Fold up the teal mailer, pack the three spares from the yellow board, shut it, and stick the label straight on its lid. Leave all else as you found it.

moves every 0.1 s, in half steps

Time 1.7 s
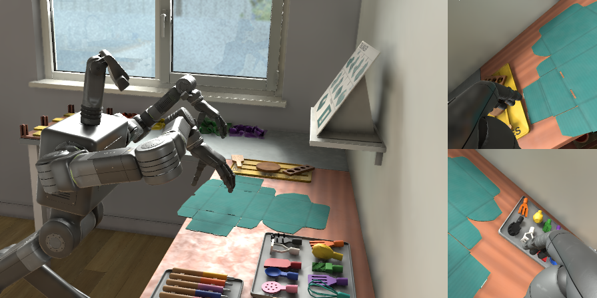C517 R497637594500600500599500483096t515488623i521606624m504606625r487607622l472604602e464593519 L491632719500600500401500517096t515512623i521394624m504394625r487393622l472396602e413636741

R499498499 L499498499
hold
R496502501501500501500
R491508506506500506500e501502501
R486514508507502510500e501500501
R482518513511502514500e500496506
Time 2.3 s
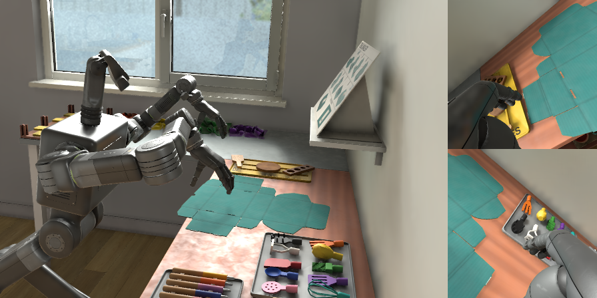C517 R496639595496600503598504483096t515488623i521606624m504606625r487607622l472604602e464593519 L491632719500600500401500517096t515512623i521394624m504394625r487393622l472396602e413636741

R474524520515504518500e500496503
R469528525520506523500e500496503
R463532528521510527500e501498504
R459530532524512533500e501498504
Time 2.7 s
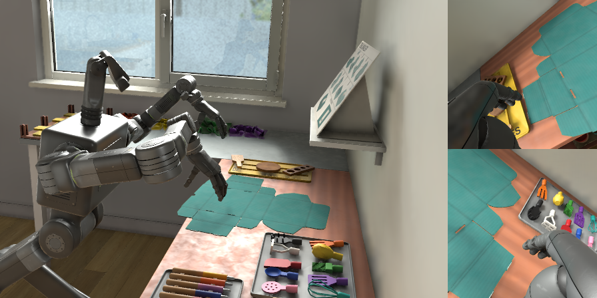C517 R490644600482597514596520480096t515488623i521606624m504606625r487607622l472604602e464592519 L491632719500600500401500517096t515512623i521394624m504394625r487393622l472396602e413636741

R452532537525516537500e501498501
R446532539529520541500e501500504
R443526542531526545500e500496503
R443520545532532550500e500496503
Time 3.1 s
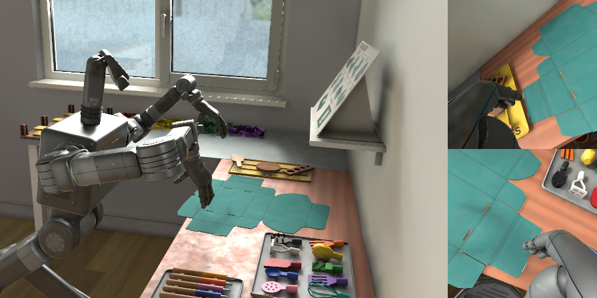C517 R479650609461585536583549475096t515488623i521606624m504606625r487607622l472604602e464592520 L491632719500600500401500517096t515512623i521394624m504394625r487393622l472396602e412635741

R445514549534538554500e501498504
R449504553534546557500e501498504
R457496554532554561500e500496503
R469488556532562567500e500496503
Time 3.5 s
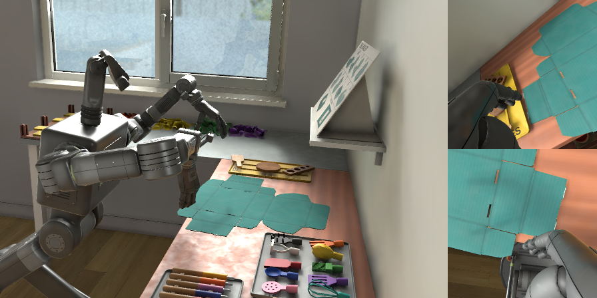C517 R469651620449560562555578470096t515488623i521606624m504606625r487607622l472604602e464591520 L491632719500600500401500517096t515512623i521394624m504394625r487393622l472396602e412635741

R484484555531568568500e500494503 L497498497
R504480555529578572500e501498504
R525474554528588577500e500494503
R546470553528598582500e501496507
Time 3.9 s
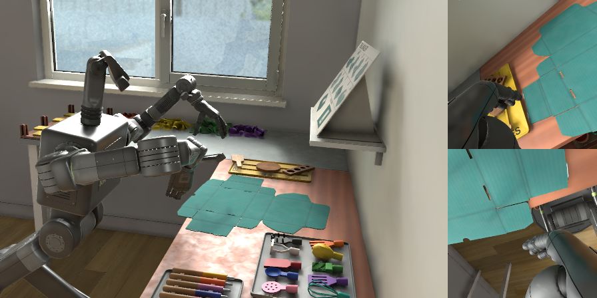C517 R469646633474519595490597478096t515488623i521606624m504606625r487607622l472604602e464591521 L491632719500600500401500517096t515512623i521394624m504394625r487393622l472396602e413636741

R562470546526604584500e501494507
R573470534526606584500e501496507
R578476519526604584500
R581482505528602582500
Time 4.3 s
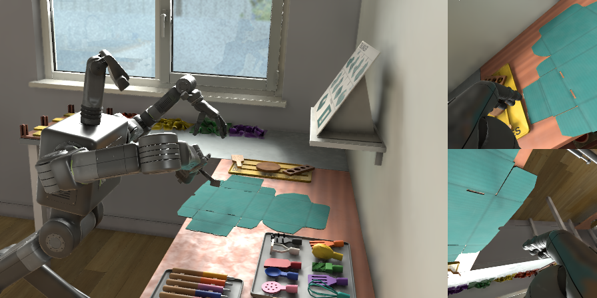C517 R483641641530504595441579515096t515488623i521606624m504606625r487607622l472604602e464589522 L491632719500600500401500517096t515512623i521394624m504394625r487393622l472396602e413635741

R579492489529602584500
R578502474532604584500
R575510459535604584500e500492508 Le500498500
R567518448538602581500e499490513
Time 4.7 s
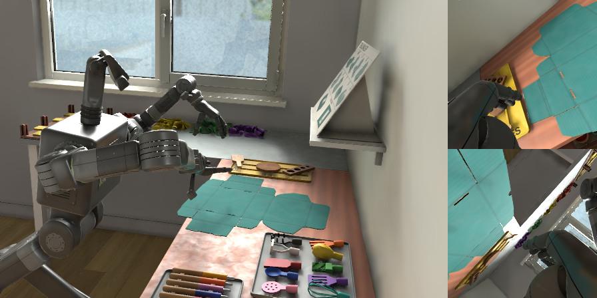C517 R503642635583526550444526579096t515488623i521606624m504606625r487607622l472604602e465588523 L491632719500600500401500517096t515512623i521394624m504394625r487393622l472396602e412635741

R554518444541600575500e500486517
R538516445543598570500e500482520
R521512451545594562500e500476528
R510510456545590557500e500476531
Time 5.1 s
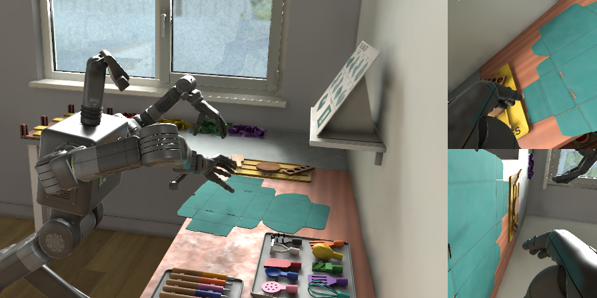C517 R512647623580560506504485599096t515488623i521606624m504606625r487607622l472604602e464585526 L491632719500600500401500517096t515512623i521394624m504394625r487393622l472396602e412636741

R500504460545588548500e500474534
R493504462544584541500e500478534
R487500462542582534500e497472537
R483500460539580529500e497474537
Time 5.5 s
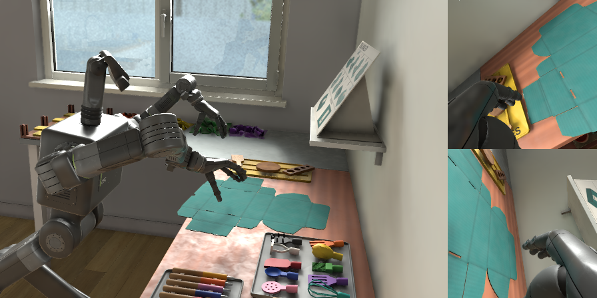C517 R511649615555582488563468571096t515488623i521606624m504606625r487607622l472604602e464580532 L491632719500600500401500517096t515512623i521394624m504394625r487393622l472396602e413635741

R480498457535576521500e496476535
R476496456531574514500e496478535
R476496456528570509500e496480533
R475492457524566504500e494478534
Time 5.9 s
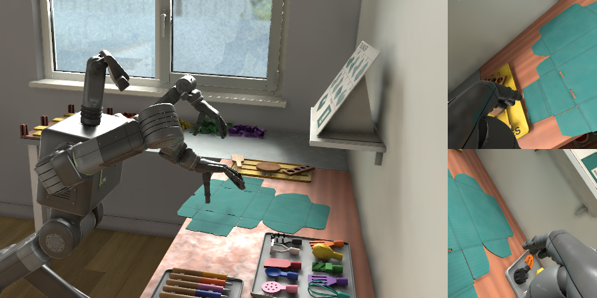C517 R506649606538591484591466524096t515488623i521606624m504606625r487607622l472604602e463576537 L491632719500600500401500517096t515512623i521394624m504394625r487393622l472396602e412635741

R475490457520562500500e496482530
R473488459517556497500e494484528
R473488462514552494500e496486527
R475486463511546492500e496488524
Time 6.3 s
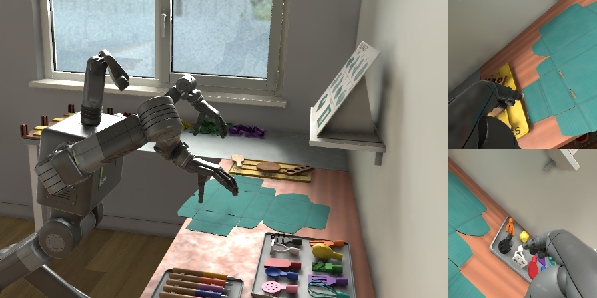C517 R501648598532593482592465482096t515488623i521606624m504606625r487607622l472604602e462573542 L491632719500600500401500517096t515512623i521394624m504394625r487393622l472396602e412635741

R476484467509542492500e496488524
R479486470507536490500e496490521
R482486473504530490500
R483488477503526492500
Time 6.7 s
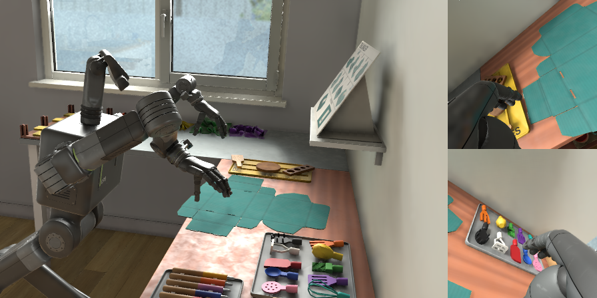C517 R497645593533592479583461460096t515488623i521606624m504606625r487607622l472604602e461571545 L491632719500600500401500517096t515512623i521394624m504394625r487393622l472396602e412635741

R485488482501520493500
R489490486501514496500
R492494489501510496500
hold
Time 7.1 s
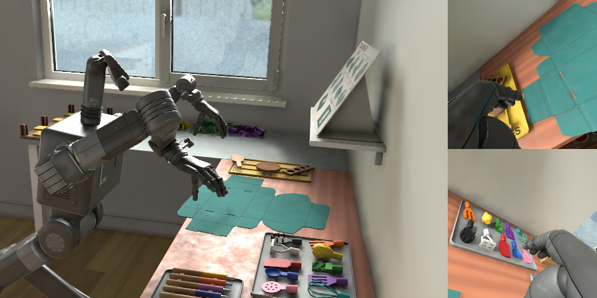C517 R495644589534591476576458449096t515488623i521606624m504606625r487607622l472604602e461570546 L491632719500600500401500517096t515512623i521394624m504394625r487393622l472396602e412635741

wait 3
R499498499
hold
R499496496
hold
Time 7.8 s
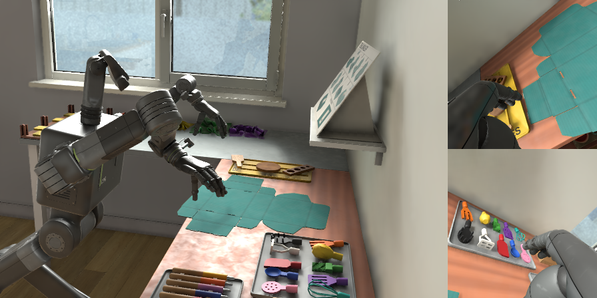C517 R494643589535591476574458448096t515488623i521606624m504606625r487607622l472604602e461570546 L491632719500600500401500517096t515512623i521394624m504394625r487393622l472396602e412635741

hold
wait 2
Li501500500r500505501
Lm501500500r500528499l501515506
Li502500500m502500500r501560478l505546502
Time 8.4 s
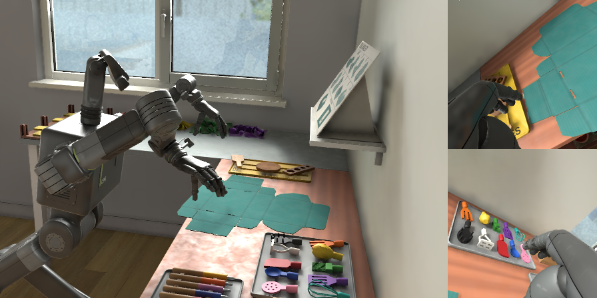C517 R494643589535591476574458448096t515488623i521606624m504606625r487607622l472604602e461570546 L491632719500600500401500517096t515512623i522395624m504394625r487401623l472398604e412635741

Lr502560452l507564478
Lr503536447l506549454
Lr502509465l503521458
Ll500500478
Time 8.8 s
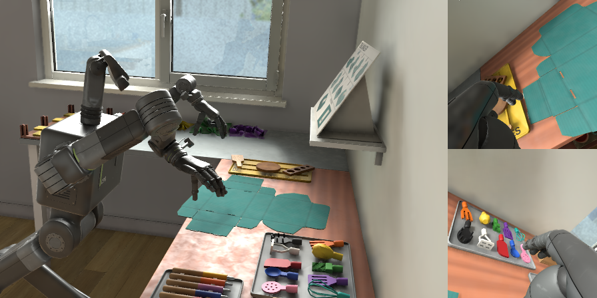C517 R494643589535591476574458448096t515488623i521606624m504606625r487607622l472604602e461570546 L491632719500600500401500517096t515512623i523394624m506394625r490460570l478463568e412635741

Ll500499493
Lr500500499l500499497
Ri498500500m500487500r500495501 Ll501500498
Ri496500500m500461491r500472499l501485506 Ll501500498
Ri495500500m501443468r501440477l505454502 Ll501500499
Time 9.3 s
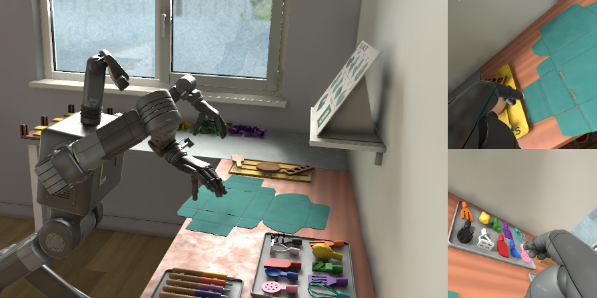C517 R494643589535591476574458448095t515488623i519606624m504591625r487599623l472602604e461570546 L491632719500600500401500517096t515512623i523394624m506394625r490460566l478461560e412635741

Rm502452453r502440452l507436478
Ri498500500m502475459r504464447l506451454
Rr503491466l504479458
Rr500500487l501498479
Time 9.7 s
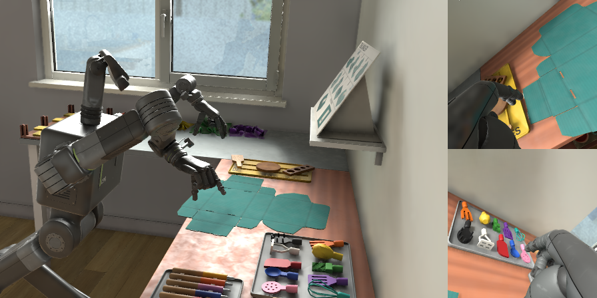C517 R494643589535591476574458448071t515488623i516604624m506544578r490540573l478537574e461570546 L491632719500600500401500517096t515512623i523394624m506394625r490460566l479461560e412635741

Rm500500498r500501497l500501493
R499500499t500504501i499496501l501501496 L506500483500506500500t500496501i501504501m500504500
R499502499t500510501i499490501r500500499 L523504444500522500500t500492502i500507502r500500499
R499506499t500511501i500489501 L539510408500536500500t500499500i500503501m500501500
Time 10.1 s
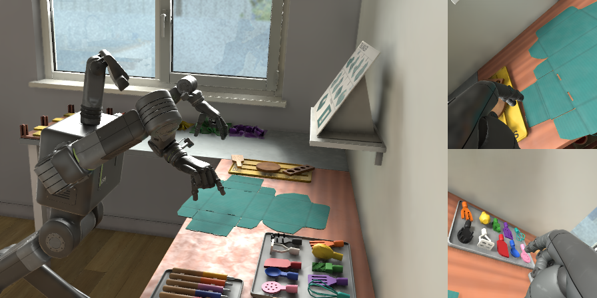C517 R494643589535591476574458448068t515490624i515603625m506543575r490541567l479539561e461570546 L492632717500600500402500519096t515510624i524397625m506396625r490460566l479461560e414634741

R500506497t500512500i500487497 L547512389501542499500t500499500m500502500
R500506497t500510496i500487490e507512501 L550514386500542500500t500501500
R499504499t500512488i501486483e507512501 L549512384500542500500
R499506499t500512483i501489485 L547512389499542499500
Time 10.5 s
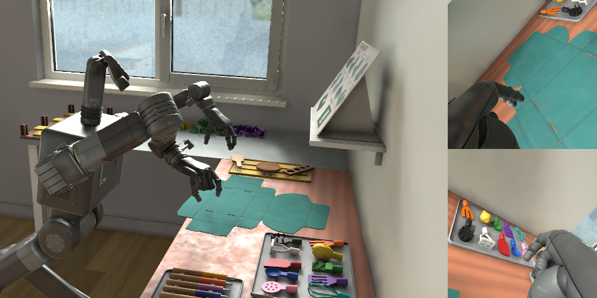C517 R494645589535591476574458448040t515507621i515582616m506543575r490540566l479539560e462572546 L502636694499600501413499549095t515508624i523398626m506398625r490460566l479461560e423622742

R499504499t501509486i501496492 L546512387499544499500
R499506499i500497498 L547514389499544499500
R499506499t500504497i500498500e508514503 L547514389499542499500
R499506499t499501500e510518499 L547512389499542499500e588426458
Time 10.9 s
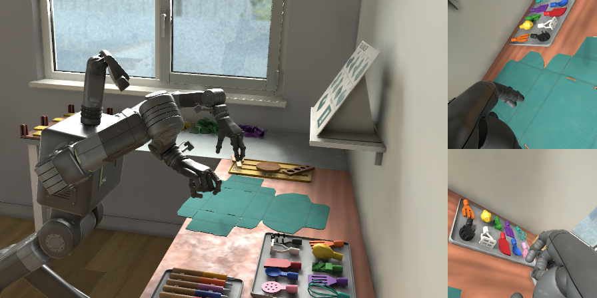C517 R494646589535591476574458448028t516517607i516576608m506543575r490540566l479539560e463574546 L511638672500600501431499572094t515508624i523398626m506399625r490460566l479461560e437604738

R499504499t500507499i501492498m500500498r500500498l500500498e508514500 L549512387499542499500e594434444
R499506499t500502500i500499500m500500499r499500500l499500500 L547514386499544499500e598446434
R499504499i500501500r500500501l500500501 L549512387499544499500e599456424
R497504497m500500501r500500501l500500501 L546512387499544499500e598472417
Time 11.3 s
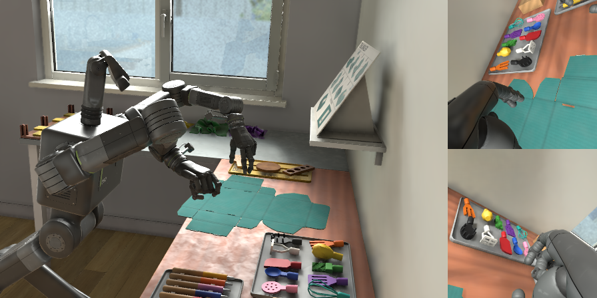C517 R495648589535591476574458448023t516520607i517573607m506543573r490540566l478539559e464576546 L521641650500600501454499589094t515508624i523398626m506399625r490460566l479461560e457593726

R496504499 L547512386499542499500e597486410
R496506499 L547512386499542499500e594502404
R497504500e508516500 L547512389499542499500e587512394
R497506500e510520496 L546514390499544499500
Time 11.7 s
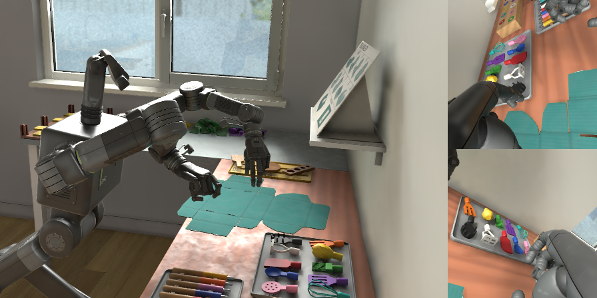C517 R495649589535591476574458448024t516520607i516574607m506543574r490540566l479539560e465577546 L530644631500600501478499598094t515508624i523398626m506399625r490460566l479461560e475591707

R499506499e509518497 L546512390499542499500e576536383
L532506418499530499500e556542411
L512504460500514500500e526530458
Le506512492
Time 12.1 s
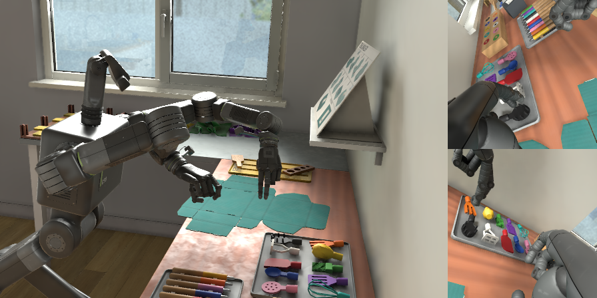C517 R495650589535591476574458448024t516520607i516575607m506543574r490540566l479539560e466579546 L538646613499600500503500600094t515508624i523398626m506399625r490460566l479461560e486598690

R496498501
hold
hold
hold
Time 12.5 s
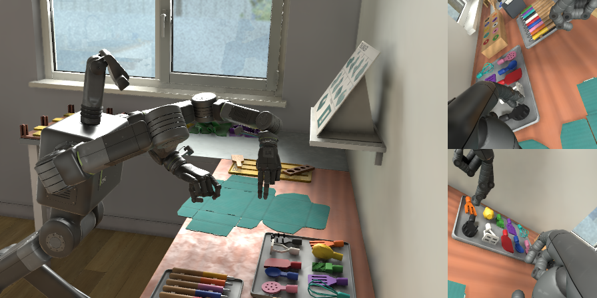C517 R494650589535591476574458448024t516520607i516575607m506543574r490540566l479539560e466579546 L538646613500600500503500600094t515508624i523398626m506399625r490460566l479461560e486598690

L497496497
hold
hold
L497496497
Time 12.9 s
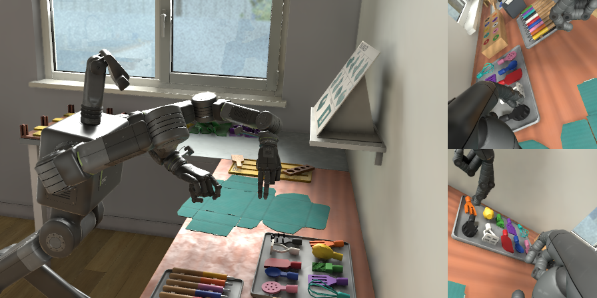C517 R495650589535591476574458448024t516520607i516575607m506543574r490540566l479539560e466579546 L538646613500600500503500600094t515508624i523398626m506399625r490460566l479461560e486598690

hold
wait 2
B498504500
B493514501
B487526503
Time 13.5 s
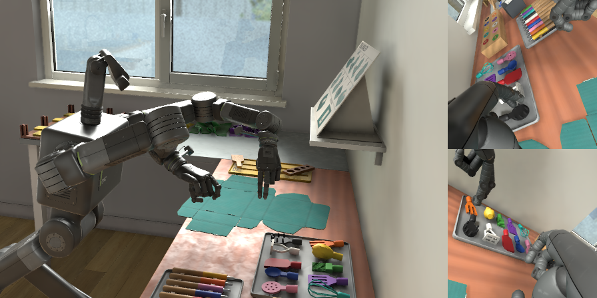C517 R494650590535591477574458448024t516520607i516575607m506543574r490540566l479539560e465579549 L537646614500600501503499600094t515508624i523398626m506399625r490460566l479461560e485598693

R494496508497500500500 L496496510499500499500 B481537504
B476545505
B472552506
B471555506
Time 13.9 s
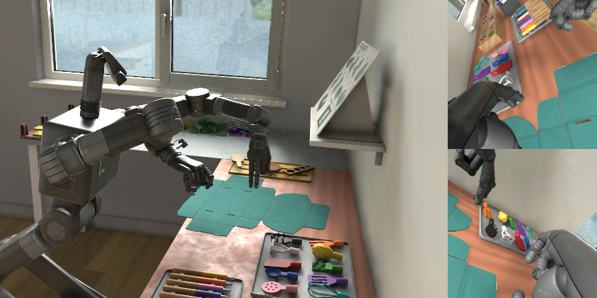C517 R487650613535591476575458450024t516520607i516575607m506543574r490540566l479539560e460579570 L530646638500600500501500600094t515508624i523398626m506399625r490460566l479461560e477598714

B471557506
B472555506
B473552505
B475547505
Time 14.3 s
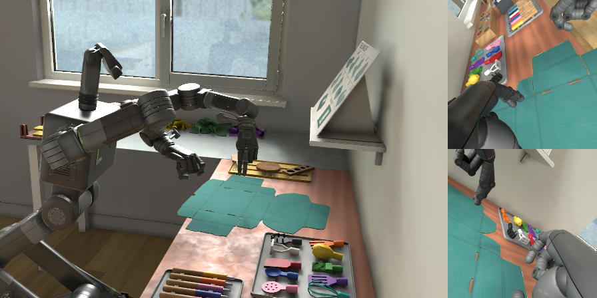C517 R479650640535591476576458451024t516520607i516575607m506543574r490540566l479539560e452579597 L522646666500600500500500600094t515508624i523398626m506399625r490460566l479461560e467598741

B479539504
B485528503
B491518502
hold
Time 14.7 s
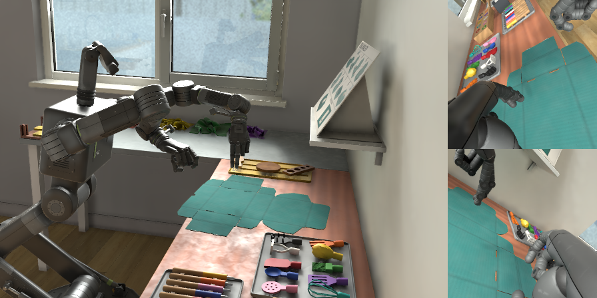C517 R474650655536590476576457452024t516520607i516575607m506543574r490540566l479539560e447579611 L516646681500600500499500600094t515508624i523398626m506399625r490460566l479461560e461598755

hold
hold
hold
hold
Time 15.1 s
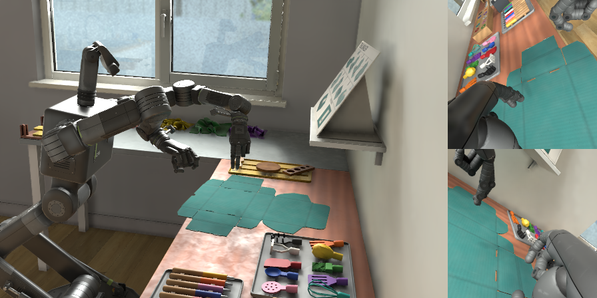C517 R474650654535591477577458451024t516520607i516575607m506543574r490540566l479539560e447579611 L517646680500600500499500600094t515508624i523398626m506399625r490460566l479461560e461598756

hold
hold
hold
hold
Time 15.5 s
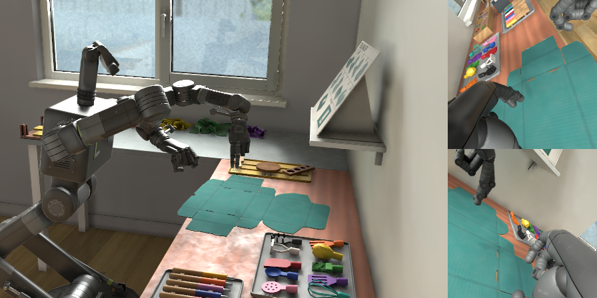C517 R474650655535591477577458452024t516520607i516575607m506543574r490540566l479539560e447579612 L516646681500600500499500600094t515508624i523398626m506399625r490460566l479461560e461598756

L497498500
R497498500 L499496504500498500500
L500496508500494500500
L501496513501488501500
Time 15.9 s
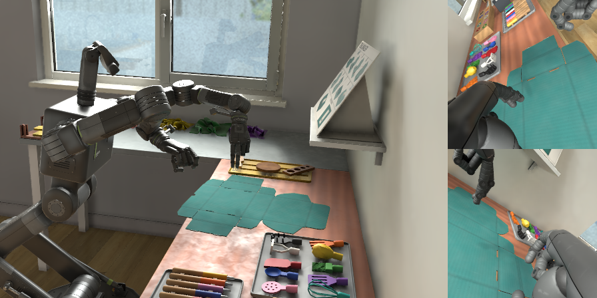C517 R474650655535591477577458452024t516520607i516575607m506543574r490540566l479539560e447579612 L516646682500600500498500600094t515508624i523398626m506399625r490460566l479461560e461598757

L500496520501484504500
L501496527500478506500
L503496531500474506500
L504496538501470507500
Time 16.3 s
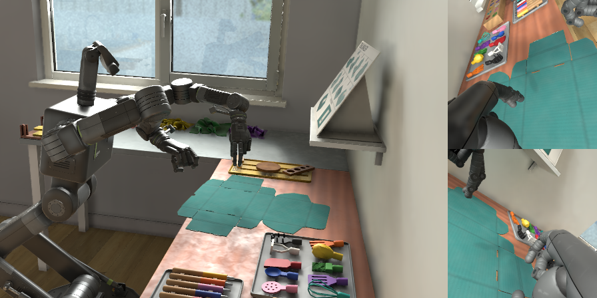C517 R474650655535591477577458452024t516520607i516575607m506543574r490540566l479539560e447579612 L517646687497600500483499599094t515508624i523398626m506399625r490460566l479461560e459596761

L503496542500466508500e476482532
L501496550497460511500e476482535
L498496552494456511500e466484542
L497498557493452513500e464490546
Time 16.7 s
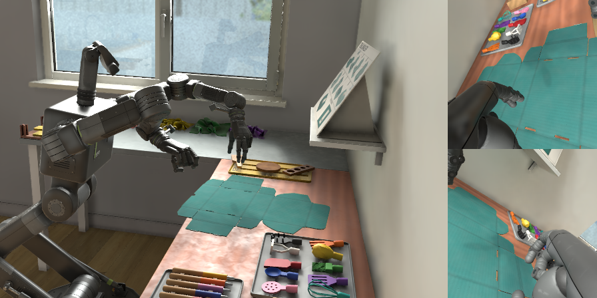C517 R474650655535591477577458452024t516520607i516575607m506543574r490540566l479539560e447579612 L517646697490599496458499591094t515508624i523398626m506399625r490460566l479461560e453593768

L497498559491450514500e462490546
L494498562487446515500e459494549
L493500564484442518500e452492551
L487502564480440520500e446496553
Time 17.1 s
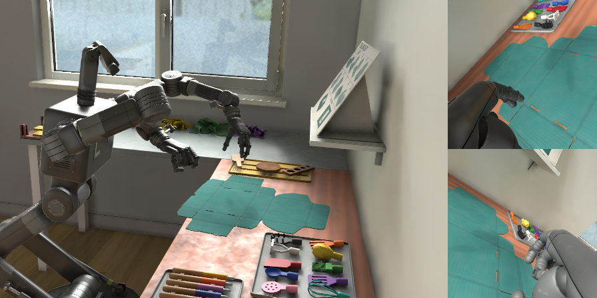C517 R474650655536591477577458452024t516520607i516575607m506543574r490540566l479539560e447579612 L517646708483597483428500570094t515508624i523398626m506399625r490460566l479461560e445591778

L483506562474438522500e442502555
L481506561469436522500e437508556
L477508556463434525500
L474508551459434527500
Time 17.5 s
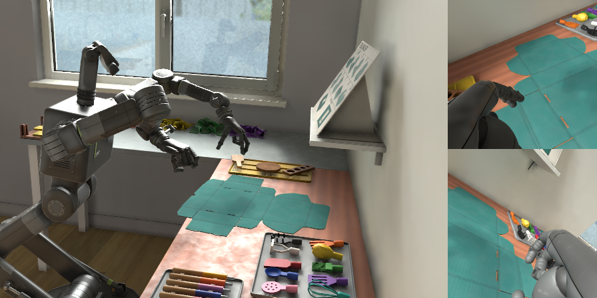C517 R474650655535591477577458452024t516520607i516575607m506543574r490540566l479539560e447579612 L514647718481590460408498539094t515508624i523398626m506399625r490460566l479461560e433593789

L470510544452434531500
L466512537447436532500e430536546
L464512530439436535500e428542543
L463508522431436535500e426554539
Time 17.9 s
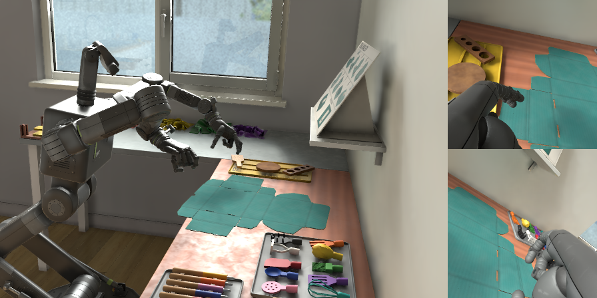C517 R474650655535591477577458452024t516520607i516575607m506543574r490540566l479539560e447579611 L508649726491567426401484498094t515508624i523398626m506399625r490460566l479461560e419599798

L462502518425440532500e419570535
L465490515424450522500e416588532
L476476513435464502500e426598522
Re503502503 L487468507451478487500e442606510
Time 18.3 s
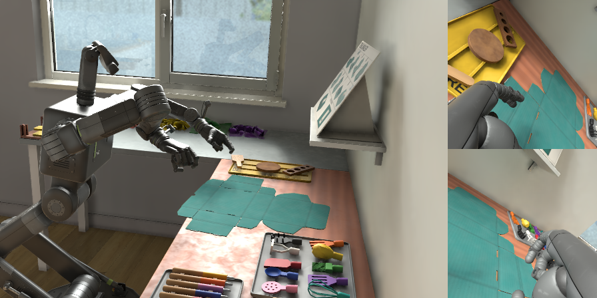C517 R474650656536591477577458452024t516520607i516575607m506543574r490540566l479539560e447579611 L503646729518518403412459476094t515508624i523398626m506399625r490460566l479461560e403615805

L494468500465490479500e459606498
L504468493480498472500e482608487
L514490497500506469500e499606479
L525516506521510468500
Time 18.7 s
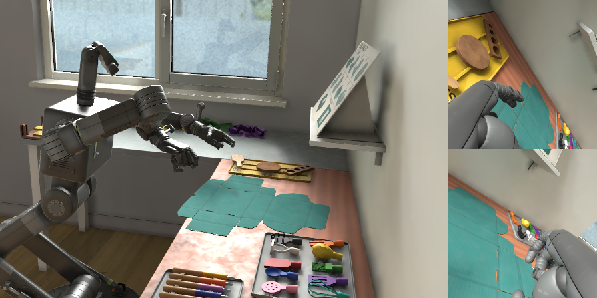C517 R474650655535591477577458452024t516520607i516575607m506543574r490540566l479539560e447579611 L504641730522501402407471479094t515508624i523398626m506399625r490460566l479461560e399634803

L535542504533516468500
L538562493538520471500
L538568476538524471500
L537568458538528471500
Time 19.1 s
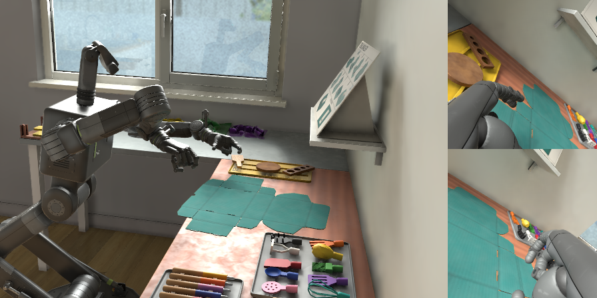C517 R474650655535591477577458452024t516520607i516575607m506543574r490540566l479539560e447579611 L511653729511520403401495488094t515508624i523398626m506399625r490460566l479461560e407652795

L534564438538534471500
L532556424538538471500e581540440
L527546411537542469500e587526437
L525536405537546466500e588516433
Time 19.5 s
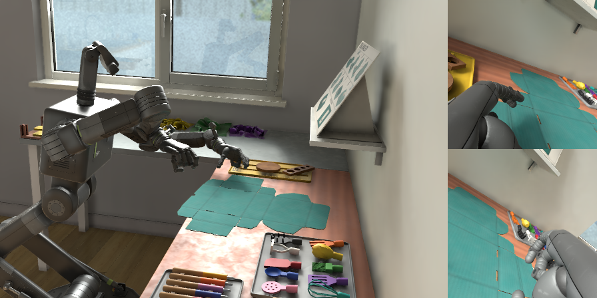C517 R474650655535591477577458452024t516520607i516575607m506543574r490540566l479539560e447579611 L516664717496540409401513510094t515508624i523398626m506399625r490460566l479461560e422661783

L520528398536548465500e591508427
L516520397536550462500e590496426
L512510398534552463500e585484427
L509502404533552462500e582474424
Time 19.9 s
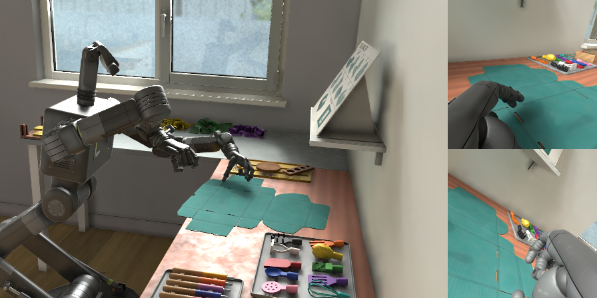C517 R474650655535591477577458452024t516520607i516575607m506543574r490540566l479539560e447579611 L520671698480564426416528547094t515508624i523398626m506399625r490460566l479461560e440661768

L505496411531552463500e577466427
L502488417531552463500
L500484424531550463500
L500480435528546466500
